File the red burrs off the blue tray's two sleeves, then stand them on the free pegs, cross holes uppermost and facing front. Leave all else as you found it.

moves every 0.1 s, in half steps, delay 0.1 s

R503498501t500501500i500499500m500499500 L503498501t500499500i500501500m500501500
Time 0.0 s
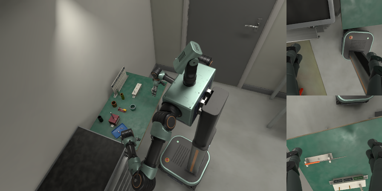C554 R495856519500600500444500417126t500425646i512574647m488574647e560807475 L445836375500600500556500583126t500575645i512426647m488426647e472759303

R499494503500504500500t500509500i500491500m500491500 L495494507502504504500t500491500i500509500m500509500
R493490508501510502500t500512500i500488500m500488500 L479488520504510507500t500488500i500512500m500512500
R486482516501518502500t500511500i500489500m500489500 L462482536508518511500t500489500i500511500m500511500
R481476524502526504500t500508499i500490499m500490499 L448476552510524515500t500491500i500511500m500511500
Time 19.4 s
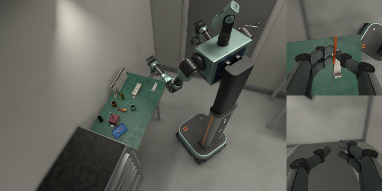C554 R592827627495599509408492539013t500484646i512515647m488515647e634798559 L492852563513597519583500444000t500510645i512492646m488492646e527802484

L527452551529522487500
L527448551530524489500
L526444550530522489500
L526442550531522490500
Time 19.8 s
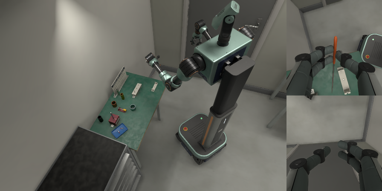C554 R592827627495599509408491539013t500484646i512515647m488515647e634798559 L498841575526590535573506432000t500510645i512492646m488492646e525800487

L527438547531522490500
L527434542531522490500
L526434541532520492500
L525432539532520492500
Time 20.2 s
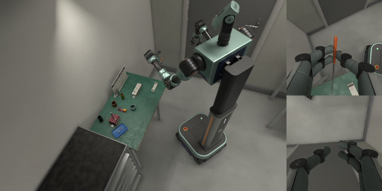C554 R592827627495599509408492539013t500484646i512515647m488515647e634798559 L503828585538578549562518424000t500510645i512492646m488492646e523798490

L525430534532520492500
L524426533535520493500
L524426528535518493500
L524422528535518493500
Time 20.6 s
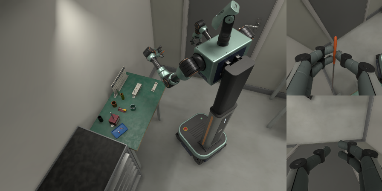C554 R592827627495599509408492539013t500484646i512515647m488515647e634798559 L509812594550561561551536422000t500510645i512492646m488492646e521796493

L524422524533518494500
L523420522534518496500
L522420516536518495500
L519418515536516495500
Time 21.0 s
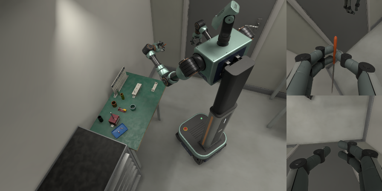C554 R592827627495599509408492539013t500484646i512515647m488515647e634798559 L513797598559546566544551426000t500510645i512492646m488492646e520794495

L519416510536514495500
L518418509534514496500
L515430503529512496500
L510450502520508496500
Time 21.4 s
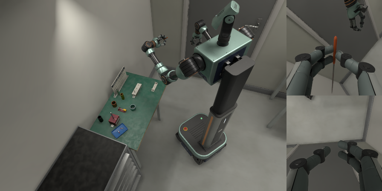C554 R592827627495599509408492539013t500484646i512515647m488515647e634798559 L517780601567527569538567436000t500510645i512492646m488492646e518792497

L506472499511504499500
hold
L501498497502500499500
hold
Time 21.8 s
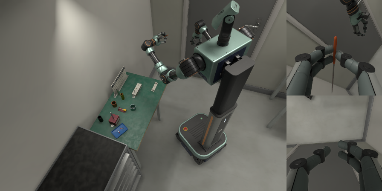C554 R592827627495599509408492539013t500484646i512515647m488515647e634798559 L518775601569522569537571440000t500510645i512492646m488492646e517791498

hold
hold
B500503504
B501507512
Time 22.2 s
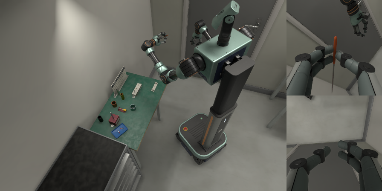C554 R592827627495599509408491539013t500484646i512515647m488515647e634798559 L518775601569521569537571440000t500510645i512492646m488492646e517791498

L500498496 B502513521
B503519529
B504525538
B504530547
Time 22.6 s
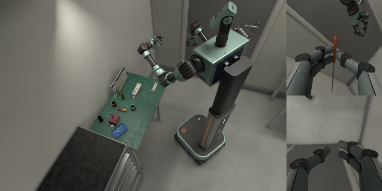C554 R577827624494599508406491533013t500484646i512515647m488515647e625798558 L505775593564522573541571443000t500510645i512492646m488492646e512791492

B504533554
B504538561
B505541566
B505545571
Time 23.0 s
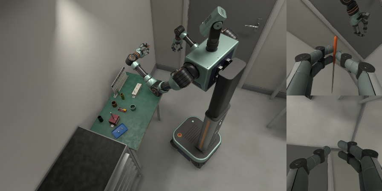C554 R540827610493599507402491517013t500484646i512515647m488515647e600798554 L474775568552522583550571450000t500510645i512492646m488492646e498791471

B505548576
B505550579
B505552583
B505554586
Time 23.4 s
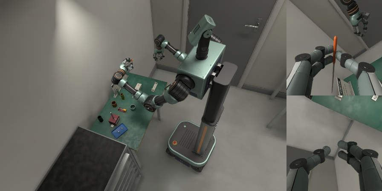C554 R488827578491599505401492492013t500484646i512515647m488515647e557798536 L434775521529522593561571464000t500510645i512492646m488492646e482791428

B505554585
B505555588
B505554586
B505553586
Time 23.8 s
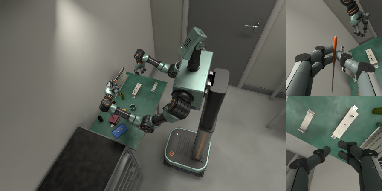C554 R452827540490599503405492471013t500484646i512515647m488515647e532798518 L412775473509522597567571478000t500510645i512492646m488492646e478792399

B505552582
B505549578
B505545572
B505543569
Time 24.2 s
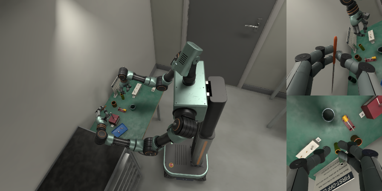C554 R420827486490599501415492447013t500484646i512515647m488515647e501798482 L398776411484521596571571496000t500510645i512492646m488492646e483792352

B504540564
B504535556
B504529547
B504525540
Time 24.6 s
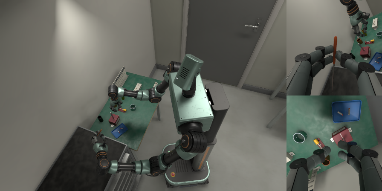C554 R408827448490599499425492434013t500484646i512515647m488515647e488798457 L399775370468521592570571508000t500510645i512492646m488492646e492791326

B503520533
B502515524
B501509515
hold
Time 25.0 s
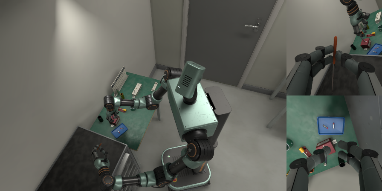C554 R404827431490599499431492429013t500484646i512515647m488515647e483798446 L401775352461521590569571514000t500510645i512492646m488492646e497791315

hold
hold
hold
hold
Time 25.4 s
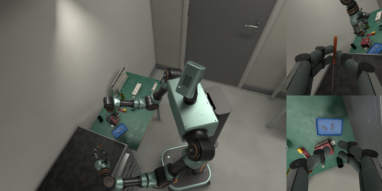C554 R404827431490599498431491428013t500484646i512515647m488515647e483798445 L401775353461522589569571513000t500510645i512492646m488492646e498791315

hold
hold
hold
hold
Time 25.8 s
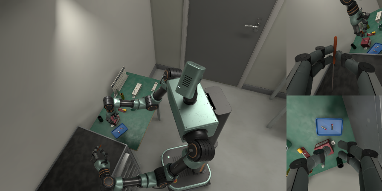C554 R404827431490599498431492428013t500484646i512515647m488515647e483798446 L401775352461521589569571514000t500510645i512492646m488492646e497791315

hold
R497522499499502498500t500503499i500498499m500498499
R491548496500504496500t500506498i500496499m500496499
R487578493501506493500t500503499i500498500m500498500
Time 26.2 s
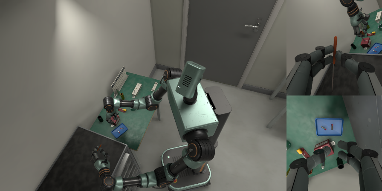C554 R403832431491600498430493429010t500486645i512513646m488513646e483798445 L401775352461522589569571513000t500510645i512492646m488492646e497791315

R489594492501506493500t500504498i500497499m500497499
R495608491503508492500t500498501i500501501m500501501
R501604493503506492500
R506592495501504493500
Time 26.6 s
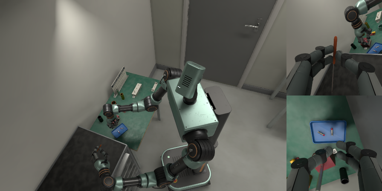C554 R401850429497600500426498433007t500488644i512512646m488512646e482797443 L401775352461522589569571514000t500510645i512492646m488492646e497791315

R505574497
R505560497500502500500
R506552499
R506544499
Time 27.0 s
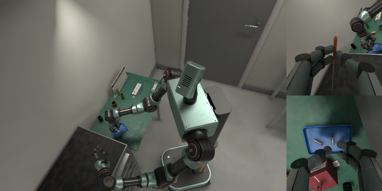C554 R402867428500600500425500434009t500486645i512513647m488513647e480796441 L401775352461522589569571514000t500510645i512492646m488492646e497791315

R504536500500500500500
R503520501
hold
R503498501
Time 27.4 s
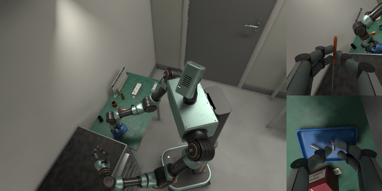C554 R402872428500600500425500434009t500486645i512513647m488513647e479796441 L401775352461522589569571514000t500510645i512492646m488492646e497791315

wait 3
R504498498500502500500
R505498497500506500500
R505500497500508500500
R504504500
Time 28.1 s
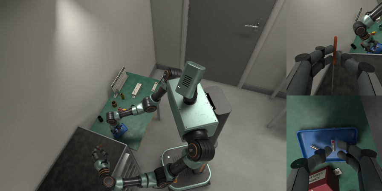C554 R403873428500600500423500436009t500486645i512513647m488513647e480796441 L401775352461522589569571514000t500510645i512492646m488492646e497791315

R503508501
R503510501
R502510499
R502508499
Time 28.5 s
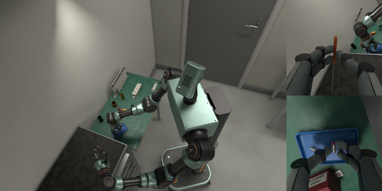C554 R403875428500600500422500437009t500486645i512513647m488513647e479795440 L401775352461522589569571514000t500510645i512492646m488492646e497791315

R503506501
R503504501
hold
hold
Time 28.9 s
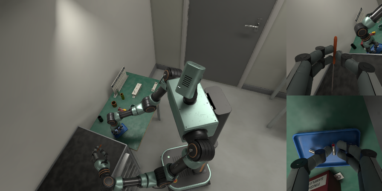C554 R403876428500600500422500437009t500486645i512513647m488513647e479795440 L401775352461522589569571514000t500510645i512492646m488492646e497791315

hold
R503500501
hold
R503500501
hold
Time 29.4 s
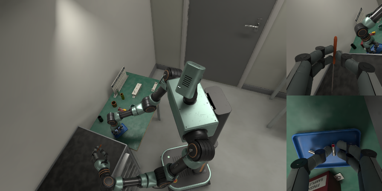C554 R403877428500600500422500437009t500486645i512513647m488513647e479795440 L401775352461522589569571514000t500510645i512492646m488492646e497791315

hold
hold
hold
R502500499
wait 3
R503498501t500504500i500496500m500496500
Rt500505500i500495500m500495500
Ri500494500m500495500
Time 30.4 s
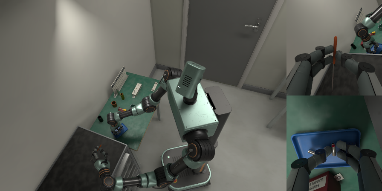C554 R403877428500600500422500437005t500489646i512511647m488511647e479795440 L401775352461522589569571514000t500510645i512492646m488492646e497791315

Rt500501500i500494500m500494500
Rt500502499i500498499m500498499
hold
hold
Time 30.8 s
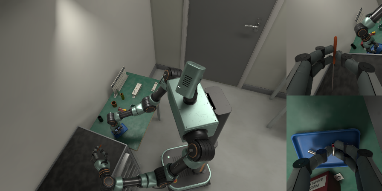C554 R403877428500600500422500437003t500489646i512509647m488509647e479795440 L401775352461522589569571514000t500510645i512492646m488492646e497791315

R503498501
R503496501
R498496505501498502500
R495496512501496502500
R492498515500494500500
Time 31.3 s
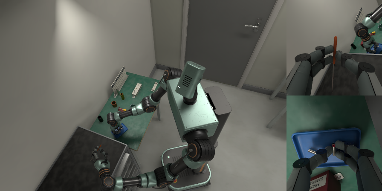C554 R402877429500600501423500436003t500489646i512509647m488509647e478795441 L401775352461522589569571514000t500510645i512492646m488492646e497791315

R492498515
hold
R500498504500498500500
R503496501t500501500i500499500m500499500
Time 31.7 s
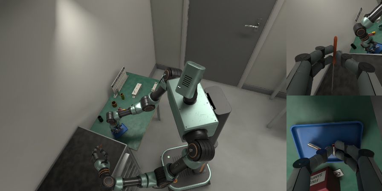C554 R401877431500600500425500434003t500489646i512509647m488509647e477794442 L401775352461522589569571514000t500510645i512492646m488492646e497791315

R503494501t500499500i500501500m500501500
R503490501t500497500i500503500m500503500
R503484501t500496500i500504500m500504500
R503478501t500496500i500504500m500504500
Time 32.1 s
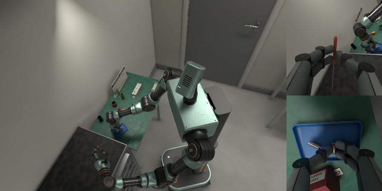C554 R401875431500600500425500434007t500487646i512511647m488511647e477794442 L401775352461522589569571514000t500510645i512492646m488492646e497791315

R502472499i500503500
R502470499
R502474499
R503484501
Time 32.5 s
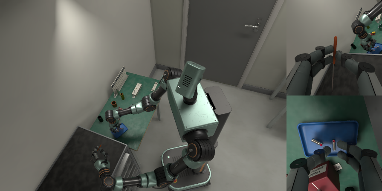C554 R401870431500600500425500434012t500485646i512514647m488514647e479795442 L401775352461522589569571514000t500510645i512492646m488492646e497791315

hold
hold
hold
R503486501500506500500t500501500i500499500m500499500
R503474501500514500500
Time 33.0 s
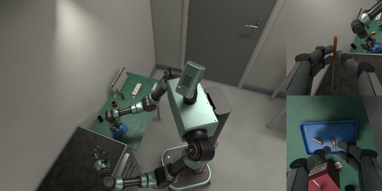C554 R401868431500600500424500435012t500485646i512514647m488514647e479795443 L401775352461522589569571514000t500510645i512492646m488492646e497791315

R505478502501524502500
R506492503501532502500
R509498504500538500500
R507498505498540501500
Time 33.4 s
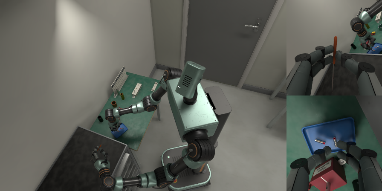C554 R402866432500600501412500452010t500486646i512513647m488513647e480796443 L401775352461522589569571514000t500510645i512492646m488492646e497791315

R507498505498540501500
R509500504500540500500
R508498503500540500500
R508498503500540500500
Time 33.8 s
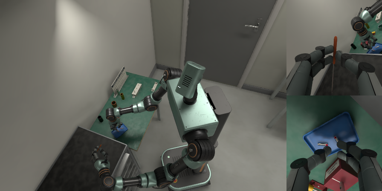C554 R403866433500600500402500480010t500486646i512513647m488513647e482797444 L401775352461522589569571513000t500510645i512492646m488492646e497791315

R506498503500540500500
R507498505500540500500
R507498505500540500500
R507498505500540500500
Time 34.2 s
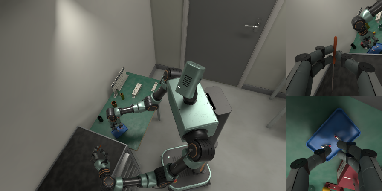C554 R404866433500600500400500508010t500486646i512513647m488513647e483798445 L401775352461522589569571514000t500510645i512492646m488492646e497791315

R509498504500540500500
R509498504500540500500
R508498503500540500500
R506496503500540500500
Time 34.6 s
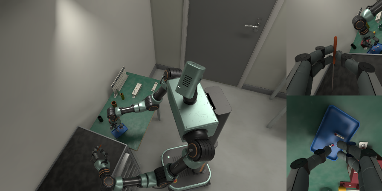C554 R405866434500600500407500536010t500486646i512513647m488513647e484799445 L401775352461522589569571514000t500510645i512492646m488492646e497791315

R507498505500540500500
R507498505500538500500 Li500512494
R509498504500540500500
R508498503500538500500
